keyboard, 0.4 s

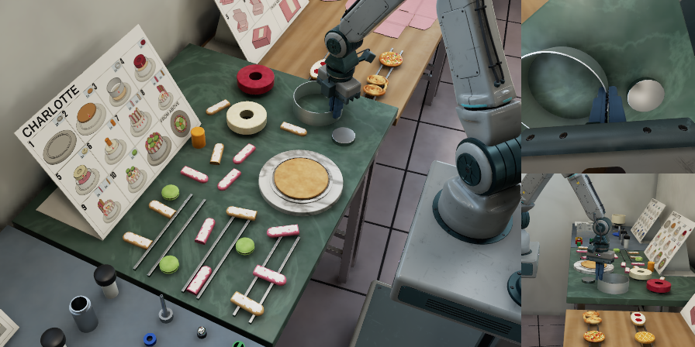R 187 1027 1153, 0 100 0, 60 0 -80, 3. Base. Camera 1065, 0 74 67, 100 1 0

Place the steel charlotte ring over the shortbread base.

> a2 r26 s10 q5 x2
